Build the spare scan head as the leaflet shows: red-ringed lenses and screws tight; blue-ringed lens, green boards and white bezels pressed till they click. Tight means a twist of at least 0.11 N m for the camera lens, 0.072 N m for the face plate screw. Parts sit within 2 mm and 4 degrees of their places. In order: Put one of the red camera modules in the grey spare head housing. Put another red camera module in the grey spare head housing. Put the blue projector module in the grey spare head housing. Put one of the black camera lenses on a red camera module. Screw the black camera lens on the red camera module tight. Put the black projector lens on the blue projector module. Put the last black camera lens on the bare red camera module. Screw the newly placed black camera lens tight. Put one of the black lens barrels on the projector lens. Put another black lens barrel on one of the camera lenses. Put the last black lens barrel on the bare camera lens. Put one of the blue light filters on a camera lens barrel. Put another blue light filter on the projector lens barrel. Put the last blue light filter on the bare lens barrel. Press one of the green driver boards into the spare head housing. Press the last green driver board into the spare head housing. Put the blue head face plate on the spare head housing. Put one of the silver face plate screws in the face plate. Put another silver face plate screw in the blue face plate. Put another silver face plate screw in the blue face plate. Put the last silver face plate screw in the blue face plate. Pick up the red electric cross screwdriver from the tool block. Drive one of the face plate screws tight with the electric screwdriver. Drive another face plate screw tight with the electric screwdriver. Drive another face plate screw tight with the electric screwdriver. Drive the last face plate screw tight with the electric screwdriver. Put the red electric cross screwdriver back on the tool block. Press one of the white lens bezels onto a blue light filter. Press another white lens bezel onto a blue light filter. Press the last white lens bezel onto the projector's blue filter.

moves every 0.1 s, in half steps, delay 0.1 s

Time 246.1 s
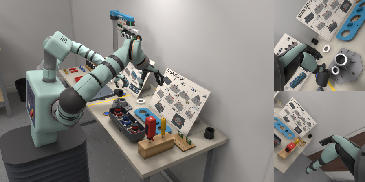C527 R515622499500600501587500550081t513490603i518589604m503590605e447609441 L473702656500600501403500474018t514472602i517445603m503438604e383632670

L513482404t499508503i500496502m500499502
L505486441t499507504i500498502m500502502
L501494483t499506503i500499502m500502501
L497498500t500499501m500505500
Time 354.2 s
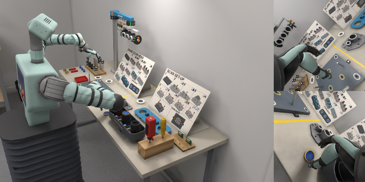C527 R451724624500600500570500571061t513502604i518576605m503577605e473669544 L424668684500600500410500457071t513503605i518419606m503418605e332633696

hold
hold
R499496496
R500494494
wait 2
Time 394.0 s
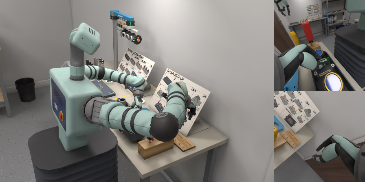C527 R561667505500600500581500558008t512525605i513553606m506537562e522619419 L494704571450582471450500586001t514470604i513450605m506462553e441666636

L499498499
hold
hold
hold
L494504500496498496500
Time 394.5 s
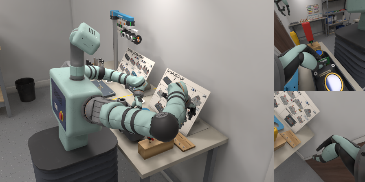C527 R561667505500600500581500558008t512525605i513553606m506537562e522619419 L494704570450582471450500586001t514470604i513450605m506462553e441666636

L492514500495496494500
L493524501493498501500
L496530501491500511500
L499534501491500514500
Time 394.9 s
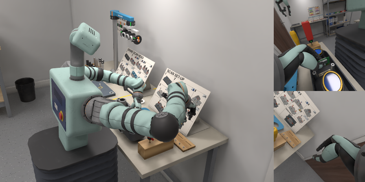C527 R560667505500600500581500558008t512525605i513553606m506537562e522619419 L494708570452581467448504585001t514470604i513450605m506462553e438670636

L500534500491498517500
L501528501494500514500t500488496
L501518501494500508500
hold
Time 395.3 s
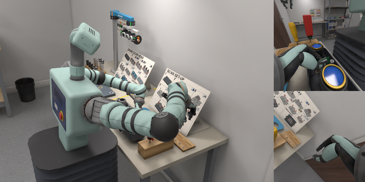C527 R561667505500600500581500558008t512525605i513553606m506537562e522619419 L494715570443573462448503585001t514470604i513450605m506462553e441674632

L497500500
hold
hold
L497502500501500501500
L497506500
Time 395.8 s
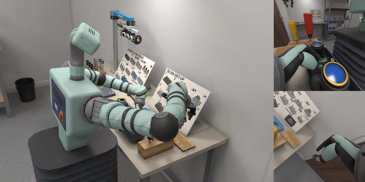C527 R561667505500600500581500558008t512525605i513553606m506537562e522619419 L494716570442571461447504585001t513470604i513450605m506462553e441675631

L499506501
L499506501
L501504501
L503500503501500499500
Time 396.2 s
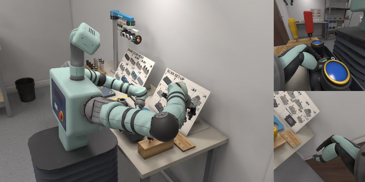C527 R561667505500600500581500558008t512525605i513553606m506537562e522619419 L494718571441571461447503585001t513470604i513450605m506462553e441676631

L503498503503500494500
L503498503505500493500
L499498501506500489500
L493498498508500485500
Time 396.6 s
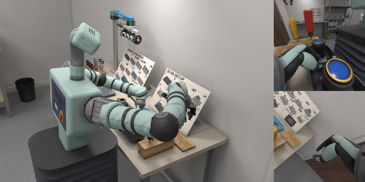C527 R561667505500600500581500558008t512525605i513553606m506537562e522619419 L495719571443573462448503585001t513470604i513450605m506462553e442676631

L492498497509500483500
L492498497509500483500
L492500497506500489500
L493502498505500493500
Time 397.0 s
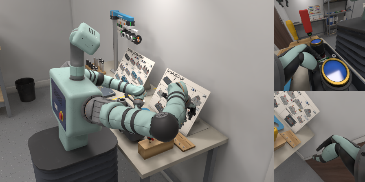C527 R561667505500600500581500558008t512525605i513553606m506537562e522619419 L494719571453582468448503585001t513470604i513450605m506462553e438676633

L496500498502500496500
hold
hold
L497502500t502484494i503517493
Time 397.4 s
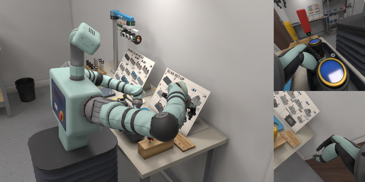C527 R561667505500600500581500558008t512525605i513553606m506537562e522619419 L494720570455584469448504585001t513470604i513450605m506462553e437676633

L497504500t504472486i506528484m500501501
L497504500t507462476i509536474
L497506500t506462475i509536474
L496508501m500500499
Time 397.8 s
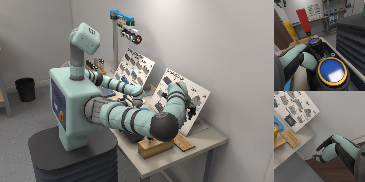C527 R561667505500600500581500558008t512525605i513553606m506537562e522619419 L494721570455584469448504585000t514469604i513451605m506463554e437676633

L496510501
L496512501t505463476m500499499
L496514501
hold
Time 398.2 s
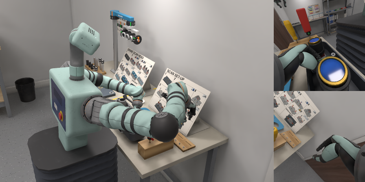C527 R560667504500600500581500558008t512525605i513553606m506537562e522619419 L494721570455584469448504585000t515468603i513451605m506462553e437677632

hold
L494508500t503470484i506530483
L494504500t501489496i502511496
L496502501t500501500i500499500
L496496501t500501500
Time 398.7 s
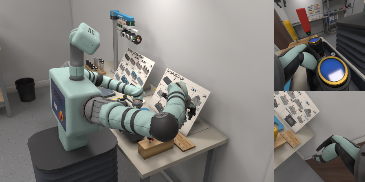C527 R561667505500600500581500558008t512525605i513553606m506537562e522619419 L494721570455584469448504585000t515469604i514451605m506462553e437677632

L505482506t500502500i499499500
L516462512i500499500
L529440523501498499500
L541430530503500494500t500503500i500499500m500501502
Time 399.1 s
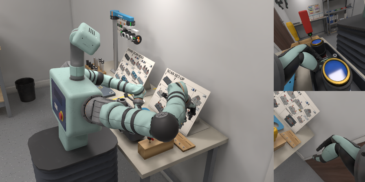C527 R561667505500600500581500558008t512525605i513553606m506537562e522619419 L496717572455584469448504585003t515471604i513448605m506462553e438674633

L552444539508500488500t499503500m500501503
L559468549512500478500t498503501m500501506
L557492556518500470500m500500504
L553510560523498463500
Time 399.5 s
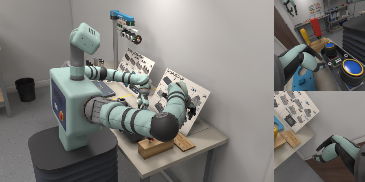C527 R561667505500600500581500558008t512525605i513553606m506537562e522619419 L508706581464589474448504585006t514474604i513447605m506463556e444666634

L551514565523498463500m500500502
L549514566521500464500
L543522559520500468500
L532532544517500474500m500500502
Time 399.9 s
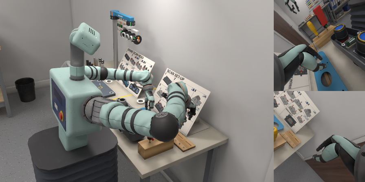C527 R560667505500600500581500558008t512525605i513553606m506537562e522619419 L521709596489599489448504586007t513475605i513447605m506463559e444667634

L516534523511500482500
L504530507
L499518501m499500502
L497506500
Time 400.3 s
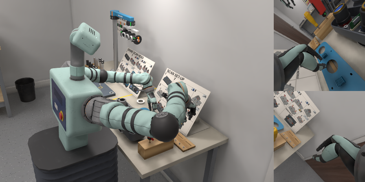C527 R561667505500600500581500558008t512525605i513553606m506537562e522619419 L526717602502600497449503586007t513475605i513447605m506463561e443671632

hold
hold
L499514499t500503500i500497500
L500532497t500508500i500492500
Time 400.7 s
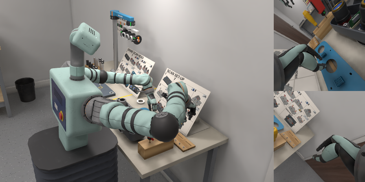C527 R561667505500600500581500558008t512525605i513553606m506537562e522619419 L526718602502600497449503586007t513475605i513447605m505463562e443672632

L500538497500502500500t500513500i500486500
L499538499t500517500i499483500
L499528499t500517500i499484500
L497516497
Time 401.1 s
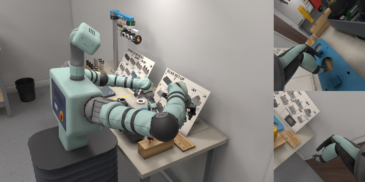C527 R561667505500600500581500558008t512525605i513553606m506537562e522619419 L526726602501600497450503586025t513486605i513434605m505463562e444676629

L497506500
hold
hold
Lt500503500i500496500
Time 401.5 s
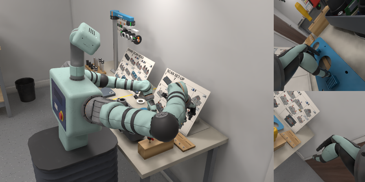C527 R561667505500600500581500558008t512525605i513553606m506537562e522619419 L526729601502600497450503586042t513498605i512424605m505463562e444677628

Lt500509500i500490500
Lt500509499i501490499
hold
Lt500507499i501494499
Lt500508498i501493498
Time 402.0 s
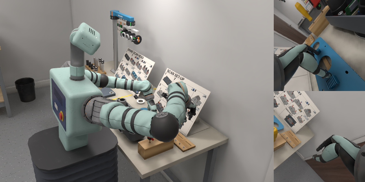C527 R561667505500600500581500558008t512525605i513553606m506537562e522619419 L526729601502600497450503586048t513502605i513419606m505463562e444677628

Lt500509498i500492498
Lt500510497i500491497
Lt500511497i500490497
Lt500512496i500489496
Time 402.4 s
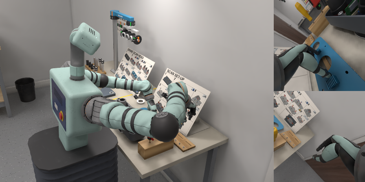C527 R561667505500600500581500558008t512525605i513553606m506537562e522619419 L526729601502600497450503586049t513502605i513419606m505463562e444677628

Lt500513496i500488496
Lt500514495i500487495
Lt500515495i500486495
Lt500516494i500485494
Li500484493
Li499483493
Lt500515495i499482492
Lt500516495i499481492
Lt501516495i500480491
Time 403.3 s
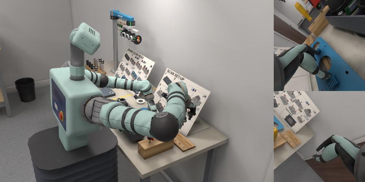C527 R561667505500600500581500558008t512525605i513553606m506537562e522619419 L526729601502600497450503586049t513502604i513419606m505463562e444677628

Lt501515495i500479490
Lt502515495i500478490
Li500477489
Lt501514497i500477489
L497496500t499515496i500476489
Li500476488
Lt502516495i500476488
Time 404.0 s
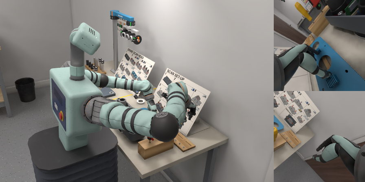C527 R561667505500600500581500558008t512525605i513553606m506537562e522619419 L526729602501600498450503586048t514500605i513417606m505463562e444677628

Lt502517495
Li500477488
Lt500518495i499476487
hold
Lt499519494
Li500477487
Li500477487
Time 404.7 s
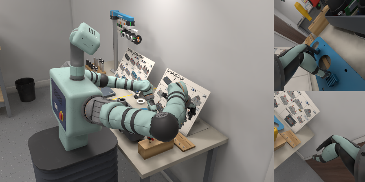C527 R561667505500600500581500558008t512525605i513553606m506537562e522619419 L526729602501600498450502586047t514499604i512415605m505463562e444677628

Lt498520494
Lt500520494
Lt497520494
Lt500520494i501477487
Lt497521494
Lt500521494i501477488
Lt497522493
L497490500t498522493
L497470500t499523493
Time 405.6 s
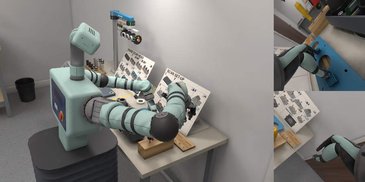C527 R561667505500600500581500558008t512525605i513553606m506537562e522619419 L526729601501600498450502586047t514499605i513415605m505463562e444677628

L494444500t501523493
L486422494t501523492
L471414486t502524492
L447424475i500478488
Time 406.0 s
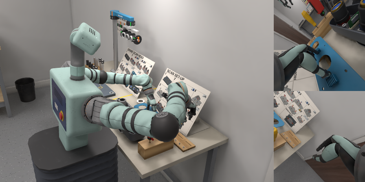C527 R561667505500600500581500558008t512525605i513553606m506537562e522619419 L525716601502600498449503586047t514499605i513415605m505463562e443672632

L428440468t499524492i500478488
L421450464497500500500i500478488
L420452462t500525491i500477488
L420452462t500525491
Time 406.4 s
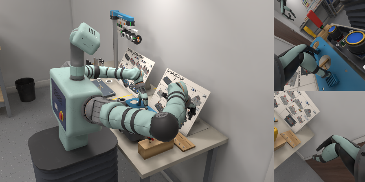C527 R560667505500600500581500558008t512525605i513553606m506537562e522619419 L509703593503600498449504586047t514500605i513416605m505463562e432666640

L420450462t499526491i499477488
L420450462t498526490
L427468464497500503500t500526489i499476487
L442506472t501526489
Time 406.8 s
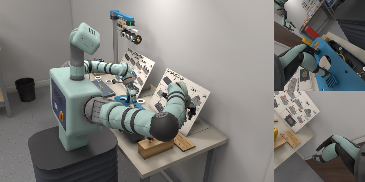C527 R561667505500600500581500558008t512525605i513553606m506537562e522619419 L492694585503600497449504586048t513501606i513417606m505463562e421659645

L463532483499500501500t502527489
L482536492t501527489i500475487
L494526497t500528488i500474487
L499510499t499528487i500474486
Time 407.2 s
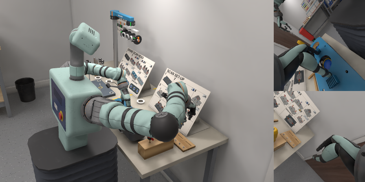C527 R560667505500600500581500558008t512525605i513553606m506537562e522619419 L486700581502600496449504586049t514502606i513418606m505463562e415662645

Li500473486
L497496500
Li500472485
L497498500t500527488
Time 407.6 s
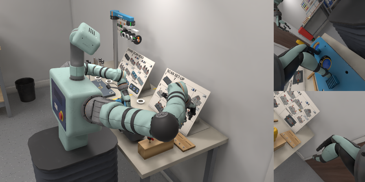C527 R561667505500600500581500558008t512525605i513553606m506537562e522619419 L486701581502600496449504586049t513503606i513418606m505463562e415663644

L497502500503500500500i500472485
L497506500t501526488i501472485
L497506500i501472484
L497506500
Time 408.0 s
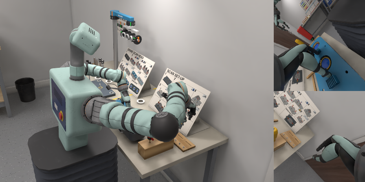C527 R561667505500600500581500558008t512525605i513553606m506537562e522619419 L486703582502600498449503586049t514502606i513418606m505463562e415663644

L499506499i500471484
L499504499t501526489
L497506500i499471484
L497506500i500471484
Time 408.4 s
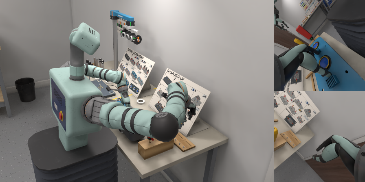C527 R561667505500600500581500558008t512525605i513553606m506537562e522619419 L486705582502600497449503586048t514501606i513417606m505463562e414665644

L499506499t500526488i500471483
L499506499i500472483
L496506498t500526489
L496506498
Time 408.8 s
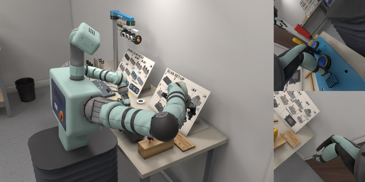C527 R561667505500600500581500558008t512525605i513553606m506537562e522619419 L486708582502600498449503586048t514501606i513417606m505463562e414666643

L499506499
L499506499
L497506500
L497506500t501526489
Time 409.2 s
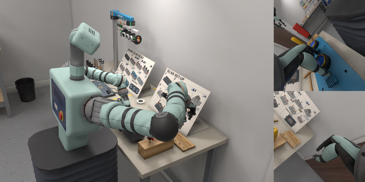C527 R561667505500600500581500558008t512525605i513553606m506537562e522619419 L486710582502600498449503586048t513500606i513416605m505463562e414667643

L499506499t502527489i500472484
L499504499
Lt500527490i500473484
Lt501526490i500473484
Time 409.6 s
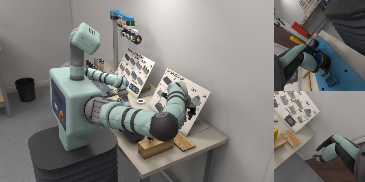C527 R561667505500600500581500558008t512525605i513553606m506537562e522619419 L486712582502600498449503586047t514500606i513416605m505463562e413669642

L497496497i500473484
Lt500526489
Lt500509497i500494498
Lt499503498i500502499
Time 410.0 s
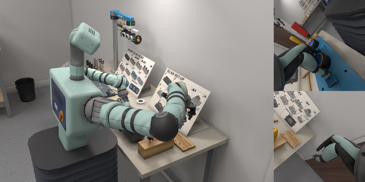C527 R561667505500600500581500558008t512525605i513553606m506537562e522619419 L486712582502600498449503586047t513500606i513416605m505463562e413669642

Lt499502499i500504500
Lt499499500i500504500
Lt500496500i500506500
L499498501t500496500i500505500
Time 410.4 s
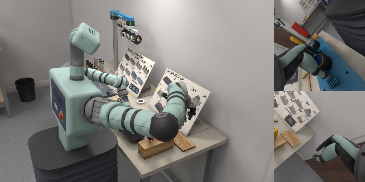C527 R560667505500600500581500558008t512525605i513553606m506537562e522619419 L486712581502600498449503586046t512501605i513420605m505463562e413669642

Lt500497500i500504500
Lt501486500i501514500m500500499
Lt500501500i500501500m501500500
Lt500501500
